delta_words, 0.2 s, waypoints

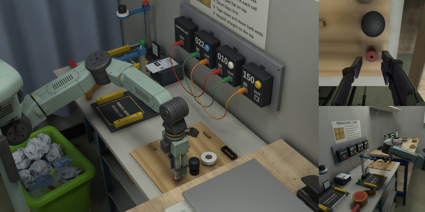R -4 1102 1131, 0 100 0, 49 0 -87, 40. Camera 1165, -3 60 80, 100 6 0

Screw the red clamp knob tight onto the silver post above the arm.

R down 11
